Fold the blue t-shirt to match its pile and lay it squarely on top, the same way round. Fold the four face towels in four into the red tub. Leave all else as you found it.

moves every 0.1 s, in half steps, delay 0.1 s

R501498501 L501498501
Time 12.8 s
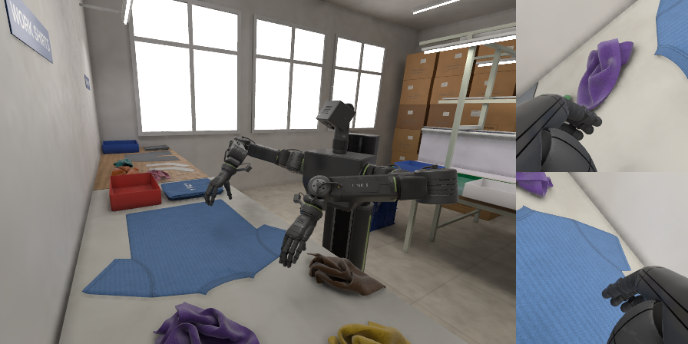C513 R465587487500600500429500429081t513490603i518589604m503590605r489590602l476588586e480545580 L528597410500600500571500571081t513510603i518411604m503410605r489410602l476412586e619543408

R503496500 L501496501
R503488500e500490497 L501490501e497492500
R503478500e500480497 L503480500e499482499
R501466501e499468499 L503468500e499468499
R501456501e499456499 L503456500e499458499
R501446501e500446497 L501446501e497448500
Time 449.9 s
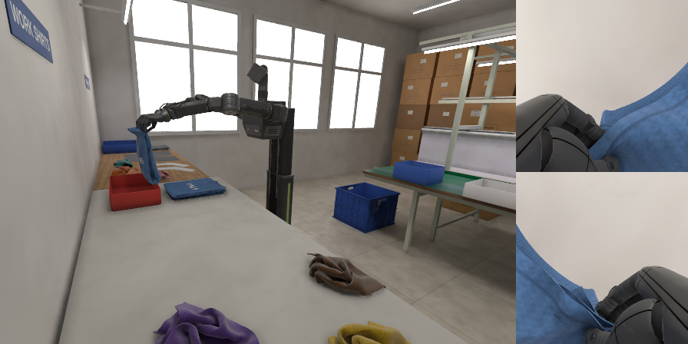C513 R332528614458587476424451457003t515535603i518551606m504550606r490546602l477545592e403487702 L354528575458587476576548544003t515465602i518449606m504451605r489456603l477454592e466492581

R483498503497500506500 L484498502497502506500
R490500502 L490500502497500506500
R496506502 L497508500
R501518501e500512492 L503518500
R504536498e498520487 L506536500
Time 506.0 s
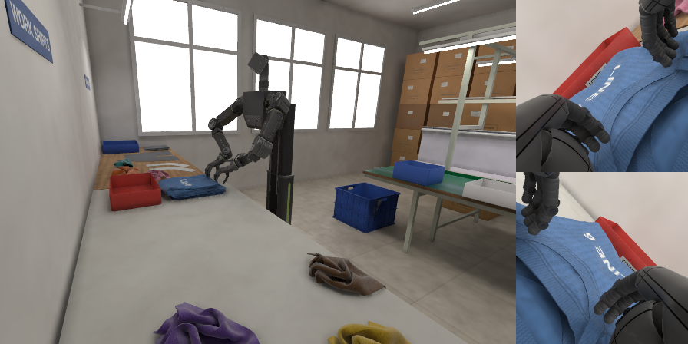C513 R426608661479595478434469431043t513511605i518567606m503567605r489567602l476569592e421529741 L443608631467594493592533520043t512489604i518433605m503433605r489433602l476431592e508546575

R503508500 L503508500499500504500e521514509
R503508500497500503500 L503508500499500504500e520514508
R503508500 L503508500e521512509
R501508501497500503500 L503508500499500504500e519512510
R501508501 L503508500
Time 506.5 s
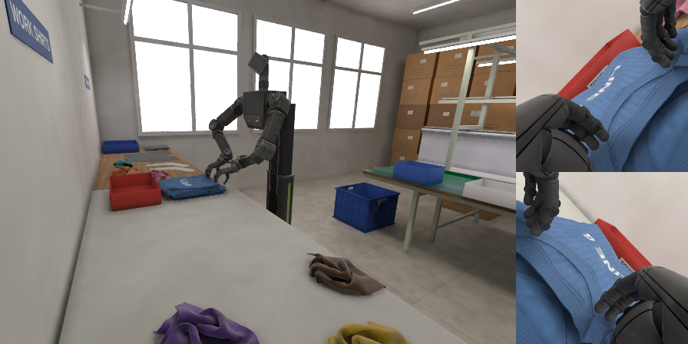C513 R425610661477594476435467431044t513511605i518567606m503568605r489568602l476570592e422530740 L444610631465593492591536520044t512489604i518433605m503433605r489432602l477431592e513549577

R503508500 L503508500500500503500
R503506500499500501500 L503506500500500503500
hold
hold
hold
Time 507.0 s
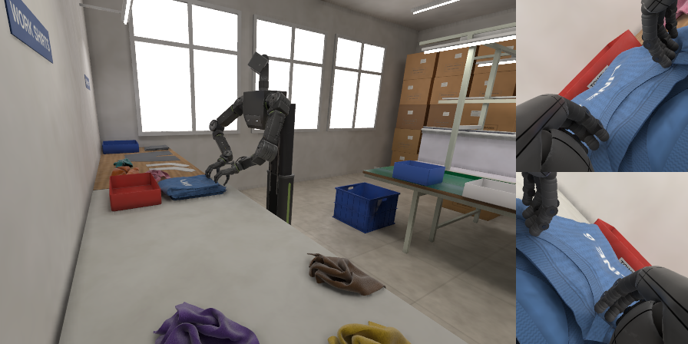C513 R426611661476594475435466432044t513512605i518567606m503568605r489568602l476570592e423531740 L444611631463593492591537520043t512488605i518433605m503433605r489432602l477431592e514550577

Lt501501501
hold
R500502494499500501500 L500502500500500503500
R497504489497500503500 L497504500499500504500t501501500
R495506487496500504500t500499500 L497506500499500507500
R495506487496500504500 L496508499
R496506490496500504500t501499500 Lt501501500
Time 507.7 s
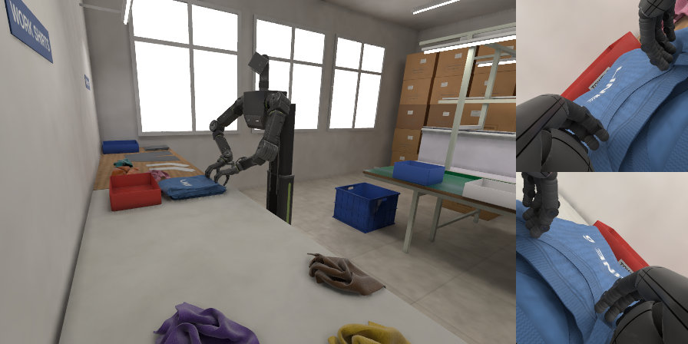C513 R425611660475593474436464432044t511511604i518567606m503568605r489568602l476570592e423532739 L443611632461592492590540520043t512488604i518433605m503433605r489432602l477431592e514550578

Rt502499500
hold
Lt502502500
Rt503500501
hold
R499500499500500500500t504500501 L499500499
R500490500503500497500 L499490499500500497500e507502498
R503482500506500494500 L500480500501500493500t503502501e510500496
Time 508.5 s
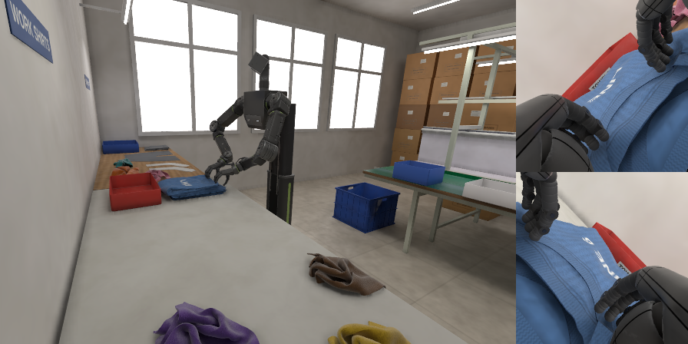C513 R425611659475593474436464432044t512511605i518567606m503568605r489568602l476570592e423532739 L443611631461592492590539520044t512489604i518433605m503433605r489432602l477431592e514550578

R506476503507500493500t503499500 L503476503501500490500e513500495
R509480505508502491500t499500500 L510480504503498489500t500499500i500501500m500501500r500501500l500501500e510500498
R511488508510506490500 L513488504504494487500t498498500
R511496508511508488500t498501500m500499500 L511496503505492483500
R510502510512510487500 L513502501505490483500t499493500i500503500m500502500r500501500l500501500e506506508
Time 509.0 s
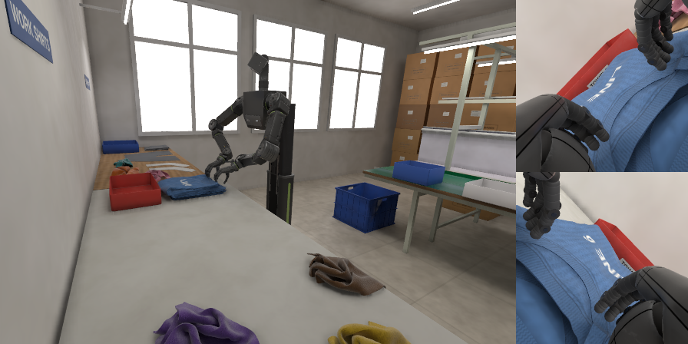C513 R426608660480596479433471432044t514511605i518567606m503568605r489568602l476570592e421529740 L444608632469595493592532522043t513489605i518433605m503433605r489433602l477432592e516550577

R509504511512510487500l500499500 L514506500505490480500t500498500i500502500r500502500e512510511
R510506513512510487500 L516508501505488483500t500496500i500502500l500501500e516512515
R509506511512512487500i500499500r500499500 L514508500505488483500t500492498i500505499m500504499r500502500l500502500e512512514
R507506510512512487500 L511508500505488483500t500498500i500501500m500501500
R506506506512508487500 L508508500505492483500t500501500
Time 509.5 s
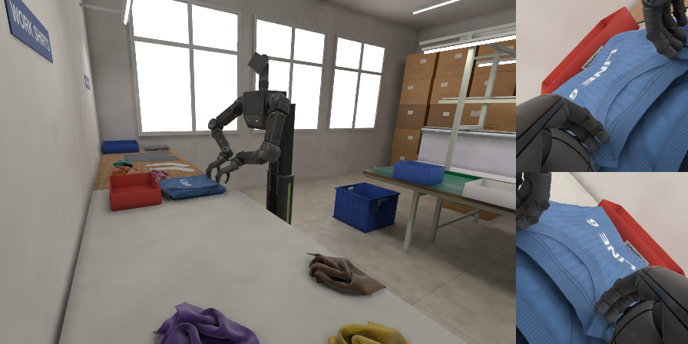C513 R428609663488599489426484435043t513511605i518567606m503567605r489567602l476569592e421529739 L447609632482598495593519530032t513482604i518438605m503437605r489435602l476433592e518552580

R504508501510504490500 L503508500504496487500
R501508499507502493500 L503508500504498490500
R501508499506502494500 L501508499503500491500
R501508499504500496500e491496489 L501508499501500493500
R503508500504500496500 L501508499501500493500
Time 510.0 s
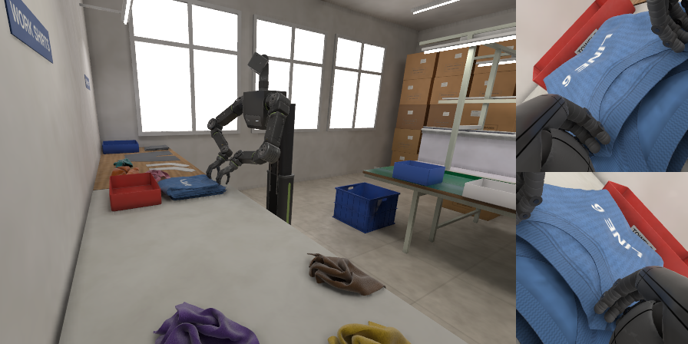C513 R428611663495600495423493437043t513511605i518566606m503567605r489567602l476569592e420529738 L448612632491600497594509533036t513484604i518437605m503436605r489436602l476434592e517553580

R501508499504500496500 L500508500
R500508500 L500508500
R500508500 L503508500
R501508501 L503508500
Rt500501500i499501500
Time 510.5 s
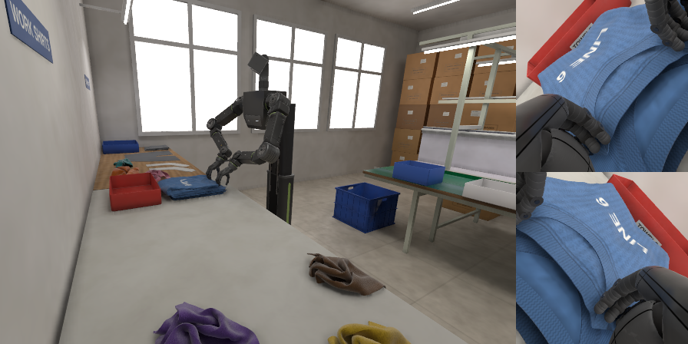C513 R428613663496600497423495437043t513511605i518566605m503566605r489567602l476569592e419529736 L448613632493600497594508533036t513485604i518437605m503436605r489436602l476434592e516553581

L503506500
L503506500501500499500m501501500
R501506501 Lt500501500m501501501
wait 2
R501506501497500503500
R504506501494500506500t500503500i500498500m500498501r500498500l500499500 L504504501500500500500t500498500i500502500m500502501r500502500l500502500
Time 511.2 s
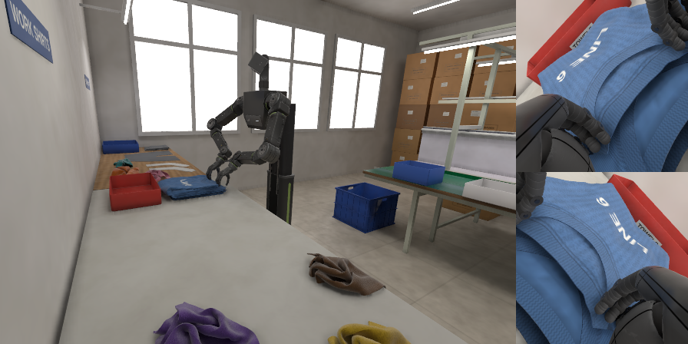C513 R428613663496600497423495437042t513512605i517566605m503566605r489567602l476569592e419529736 L448613632493600497594508533037t513485604i518437605m504436605r489436602l476434592e516553581

R504506504t500506499i500497500m500499500r500494500l500494500 Lt500494499i500503500m500501500r500506500l500506500
R506506506t501513498i500493499m500497499 L506504503t501487498i500506499m500503500
R506506506t502521496i500490499m500495499r500495500l501495499 L509504503t500499500i500502500m500502500r500502500l501501500
R507504504t501519496i500490498m500494499r500497500l501497500 L509504503t500498500i500501500m500501500r500503500l501503500
R509502505t501516496i500489498m500493499r500496500l500496500 L510504504t500494499i500504500m500504500r500503500l500503500
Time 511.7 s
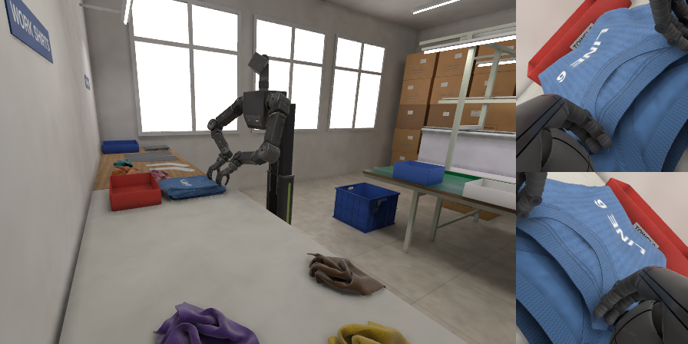C513 R429613664493600494423491437017t514531601i518559605m503562604r489560602l477562592e420530737 L448613632492600497594508533028t513478604i518440605m503436605r489441602l477439592e517553581

R510504507t500508498m500493499r500495500l500495500 L511504503t501489497i500507498m500506499
R510504507t499488504i500501501m500500501r500499500l500499500 L511504503t501483495i500510498m500508499r500502500l500502500
R510504507t499488504i500505501m500498501r500498500l500498500 L511504503t501488496m500509499r500502500l500502500
R510504507t499489504m500497501 L511504503t501491497i500506499m500508499r500502500l500503500
R510506507 L510504504t499511505i500497502m500497501l500502500
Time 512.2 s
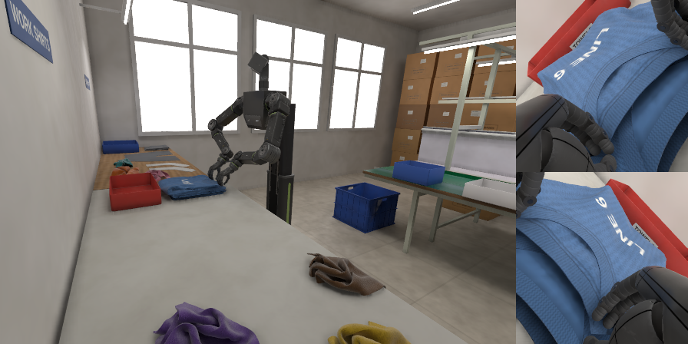C513 R430613665493600494423491437019t513527603i518559605m503559605r489556602l477558592e421530738 L449613633492600497594508533003t514462599i518451603m503442604r490445602l477444592e518553581

Rt500499501i500499500m501500500r500498500l500498500 L509504503t499507503i500498501m500500501r500502500l500502500
Rt500507498i500495499m501497499r500498500l500498500 Lt499512505i500496502m500498501r500501500l501500500
Rt501515494i500490498m501494498 Lt500498500i500502500m500502501r500503500l500502500
R503504503t502519492i500488497m500493498 Lt499505502i500498501m500501501r500499500l500499500
Rt502514494m500494499r500499500l500499500 Lm500504501r500499500
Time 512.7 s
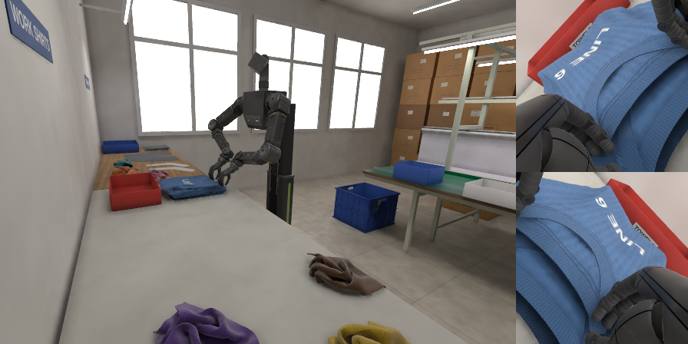C513 R430613665493600494423491437000t514542598i518552604m504555604r489554602l477556592e421530738 L450613633492600497594508533014t513470604i518448605m503441605r490447602l477445592e518553581

Rt501506498m500496499r500498500l500498500
Rt498480507i500504502m500501502r500502500l500502500 Lm500504500
Lm500505500
Ri500505503m500502503 Lt500504500m500506500
Ri500505502 Lt500505500
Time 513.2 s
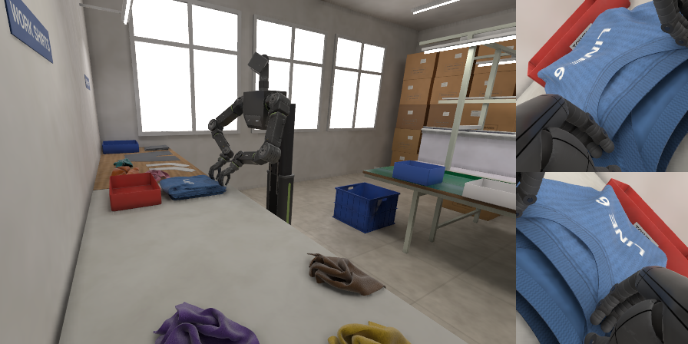C513 R431613665493600494423491437015t513526604i518553605m504555605r489556602l477557592e421530738 L450613633492600497594508533016t513474604i518447605m503443606r490446602l477444592e518553581

Rt500496501i500505502 Lm501506499
Rt500497500 Lt500503500m501506499
Rt500496501i500506501 Lm501507499
hold
Rm499502501
Ri500505501 Lt499501501m500505499
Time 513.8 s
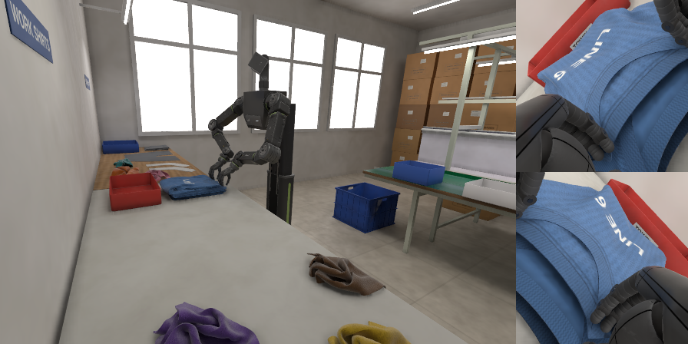C513 R430613665493600494423491437019t512524605i517556606m503555606r489556602l477558592e421530738 L450613633492600497594508533018t513477604i518447605m504447605r490446602l477444592e518553581

hold
Lt499500501
Rm500502500 Lt499500500
Lt499500500
Lm500501500
Ri501503500 Lt499500500m499499500
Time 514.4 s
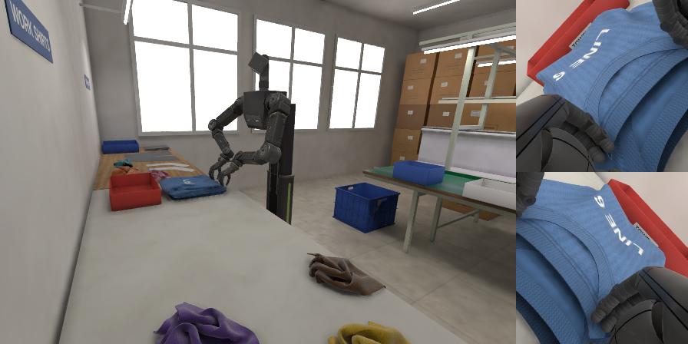C513 R430613665494600494423491437021t513523605i518557605m503556605r489556602l477558592e421530738 L450613633493600498594508533016t513475605i518446605m503448604r490446602l477444592e518553581

Lm499498500
Ri501502500 Lm499498500
Lm500497500
Ri500501500m501500501
Lm500497501
Lt499500500i500500499m500498501
R501498501t499499500 L501496499
R501486501i500500501 L501486499
R503480500 L501478499
R503476500m499501500r500501500 L503474500t500501500i500499501m500498501r500499500l500499500
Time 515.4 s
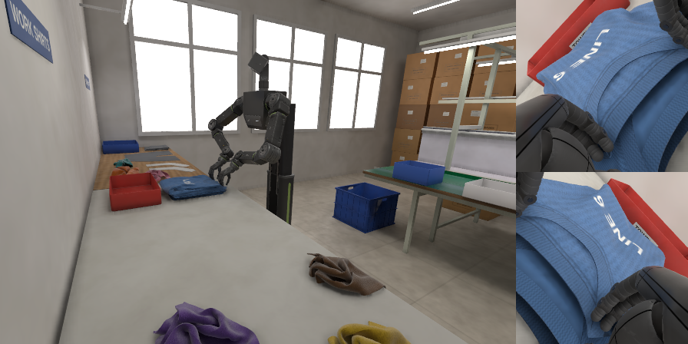C513 R430612665494600495423492437022t512522605i518557606m504556606r489556602l477558592e421529739 L450612633493600497594507533017t512475605i518446605m503446605r490446602l477444592e518553580

R501478499499500501500i500499499m499500499 L500478500m500499500
R498482496499498501500t500501500 L496484499499502504500i500499501r500498500
R494488492497498503500t500500499i500501499m500501499r500501500l500502500 L487488496t501502500i500499500m500499500l500499500e487494493
R490490487497496503500i500501500m500501500l500501500 L480490495497502506500t501501500e484492493
R487492485t500498500i500502500m500502500r500501500l500502500 L474492492497502506500t501502500i500498500m500498500r500498500l500498500
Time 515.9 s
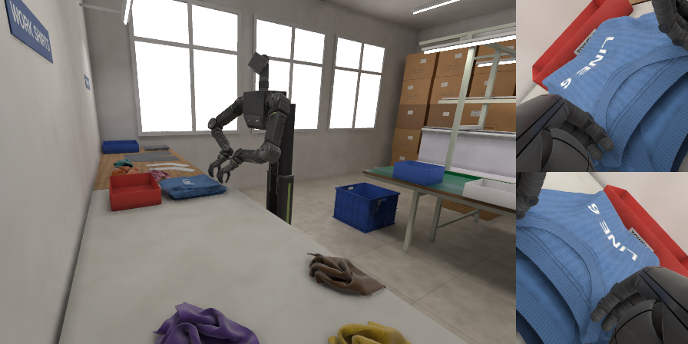C513 R429608664492599493424490436022t512522604i518557605m503557605r489557602l477559592e420528740 L447608632491599497594510532020t513477605i518445605m503444606r489444602l477442592e517552579

R486494483499496504500r500502500l500502500 L472494492497504506500t500501500i500499500m500499500r500499500l500499500
R488496483i500502500 L476496493500504506500t500503500i500497500m500497500r500497500l500497500
R491496486m500501500 L480496495500504506500
R494500492499498501500e493496490 L489500495499502504500
R498504496 L494504497
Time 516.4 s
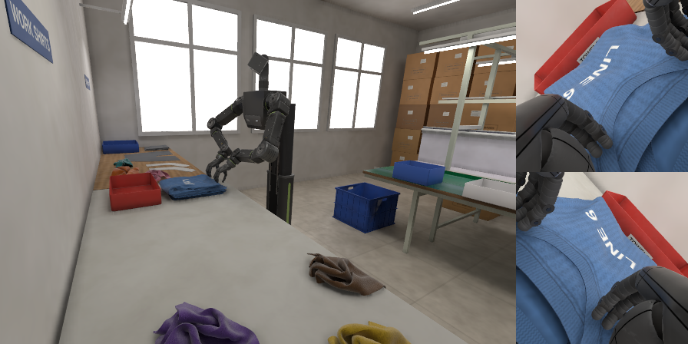C513 R427608661491599492425488435026t512520605i518559605m503558605r489559602l476560592e419528738 L443608631487599496594513530026t513480605i518442605m503441606r489441602l477440592e515551579

R501510499 L500510500
R503516500 L501516501
R503514500 L503516500
hold
hold
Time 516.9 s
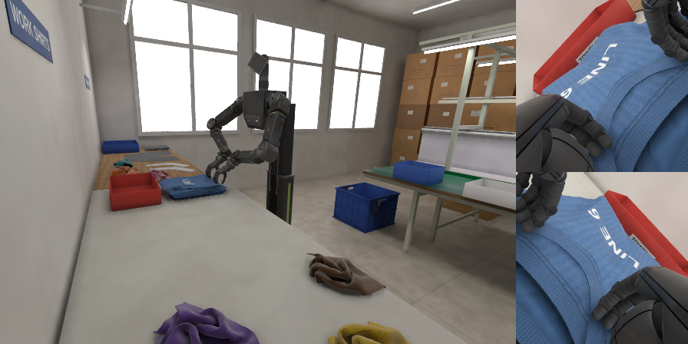C513 R426610661491599492426488434026t512520605i518559605m503559605r489559602l476560592e419529737 L443610631487599496594514530027t513480605i518441605m503441606r489441602l477439592e515552580

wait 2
R492500500 L497500494
R484502499 L491502489
R484508499 L491506486
R491512497 L494512492
R499514499 L498514496
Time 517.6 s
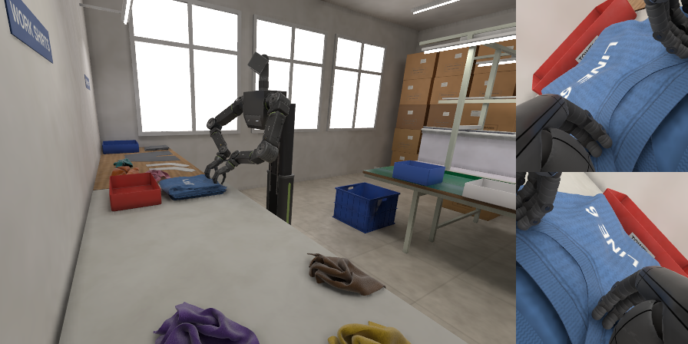C513 R424611661491599492426488434026t512520605i518559605m503559605r489559602l476560592e419528737 L441611629487599496594514530027t513480605i518441605m503441606r489441602l477439592e514552580

R500514500 L503514500
hold
Rt501499500 L501510499
Rt501503500i500499500r500496500l500496500 Lt501497500i500502500m500501500r500505500l500505500
R499510499t501510498i500495499m500498499r500495500l500495500 L499510499t501490498i500506499m501503499r500506500l500506500
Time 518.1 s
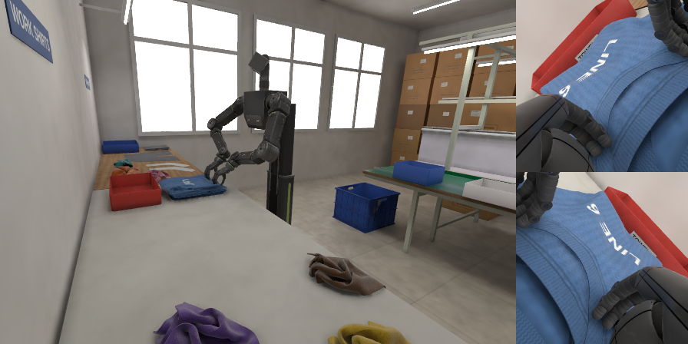C513 R424612661491599492426488434025t512521604i518559605m503559605r489558602l476560592e419529736 L441612629487599496594514530026t512479604i518441605m503441605r489441602l476440592e514552580

Rt502518495i499491498m500496499 Lt502483496i500509498m501505499
Rt503521493i499490497m500495498 Lt502482495i500509498m500505499r500504500
Ri499492498m500495499r500498500l501498500 Lt502484495i500508498m500505499l500502500
R500504500t501508497i500495499m500496500r500498500 L501506499t501491497i500506498m500505499r500503500l500502500
Rt500502500l500498500 L503506500t500499500i500503499m500503500r500503500l500503500
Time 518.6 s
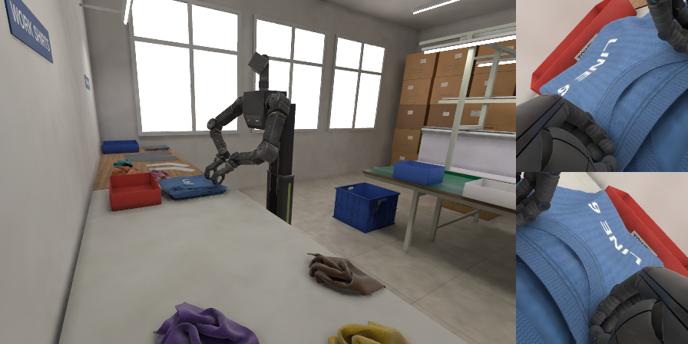C513 R424613660491599492426488434000t514540598i517549603m503554603r489552602l477555592e419529736 L441613629486599495594514530000t514461599i518450604m503446604r490448602l476446592e514552580

R501504501t500502500i500497499m500497500r500499500l500498500
Rt500503499i500496499m500497500r500498500l500497500 L503506500t500502501m500502501r500503500l501503500
R501504499t498487505i500504502m500501502r500501500l500500499 L501506499t500499500i499503500
R501504499t499490504m500503502r500499500l500499500 Lt501494498i499505499m500503500
R501504499t500499501i500501500m500501501l500499500 L501506499i500506499m500503500r500502500l500501500
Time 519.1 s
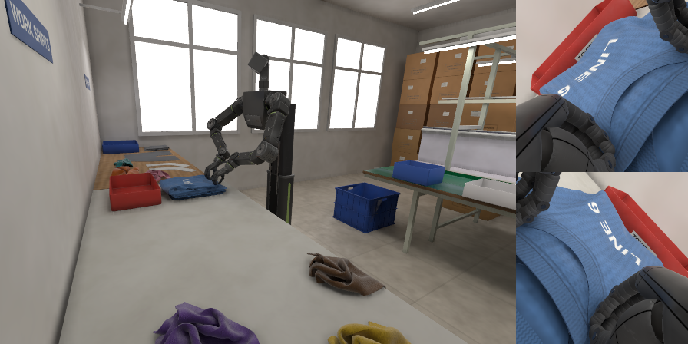C513 R424613660491599492426487434003t513534602i517549604m503551604r489551602l477553591e419529736 L440613629486599495594515530000t514461600i517452604m503449604r490451602l477450592e514552580

Rt501512496i500496499m500499500r500498501 Li500505499m500503500l500501500
Rt502513496m500498500 Lm500503500r500502500l500502500
R500506497t501511496i500496499 Lt501494498i499506498m500503500r500502500
Ri500495499m500498500r500499500l500499500 L503508500t499510505i500499502m500501502r500499500l500499500
Rt502508496r500498500l500498500 L501508499t499506503i500499501m500498501r500501500l500501500
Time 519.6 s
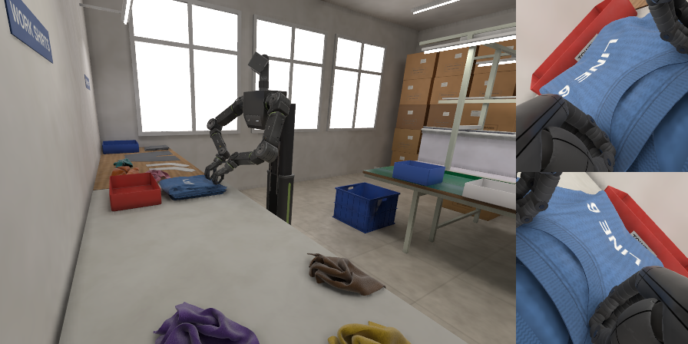C513 R423613660490599492426487434000t513541600i517547603m503549603r489549602l477551592e419529736 L440613629486599495594515530000t513463602i517454605m503452604r490453602l477451592e514552580

R500506497t502508496i500495498m500498500 Lt499509503i500498501m500497501r500499500l500498500
Ri500494498 Lt500500501i501500500m500500501r500503500l500503500
Rt502508496r500499500l500499500 Lt500496499i500502499m500501500r500503500
L501508499t501491497i500505498m500502500
Rt502509496r500499500 Lt501489495i499506498m500503500r500502500
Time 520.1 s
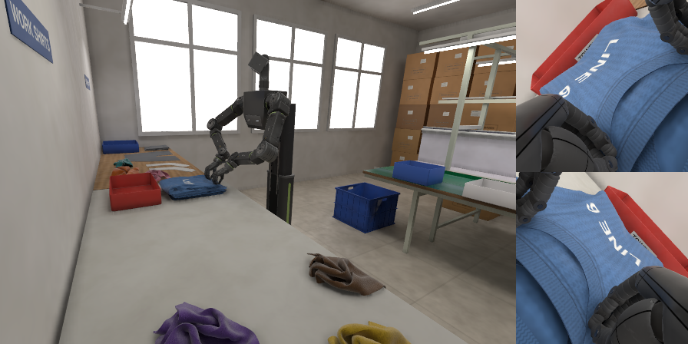C513 R423613660490599492426487434000t512542600i518547603m503548603r490547602l477549592e419529736 L440613629486599495594514530000t513461602i518454604m503452604r490455602l477454592e514552580

Rm500499500 Lt502487494i499507497m500503499l500501500
R501506499l500499500 L501508499
Li500508497m500503499
L501508499
Lt503489495
Lr500501500
Rm500499500 Ll500501500
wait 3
R501502499 L503504500
R501496499 L503498500
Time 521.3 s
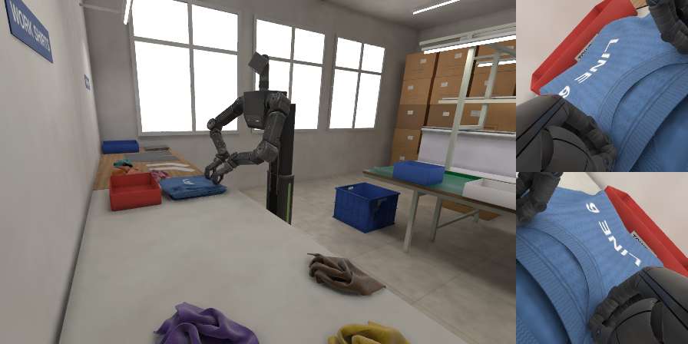C513 R423613660490599492426488434000t512542600i518546603m503548603r490547602l477548592e419529736 L440613629486599495594514530000t511459601i518455604m503454603r490456602l477455592e514552580

R503492500 L504494501
R504486501i499494498 L504488501t503489495e497494492
R507482501m500498500 L509484503
R509482503r500499500 L510482504i499508497
R509486503 Lt501504504i499502501m500502502r500504500l500505500
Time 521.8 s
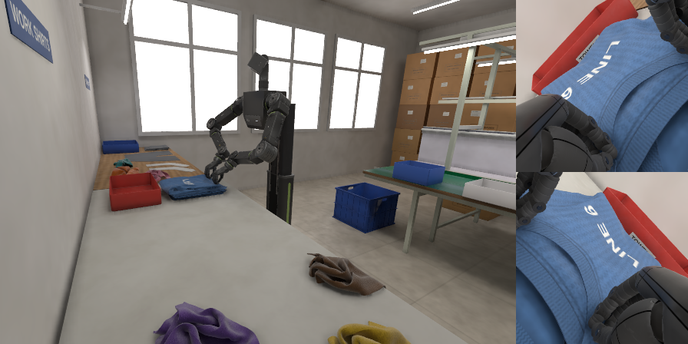C513 R423610660491599492426488434000t512542600i517548604m503547604r490546602l477548592e419528737 L440610629487599496594514530000t512458601i518454605m503454604r490457602l477455592e514551579

Rt500494504i500499501m500498501r500496500l500495500 L506492503
Rr500495500 Lt501502502i499504500m500503501r500505500
Ri500498501m500497501l500494500 Lt501497500i500507499m500506500
Rt501500501i500495500m500496500r500495500l501495500 Li500507498m500506499
Rt501503500i500495500m500496500 Li500507498m500506499
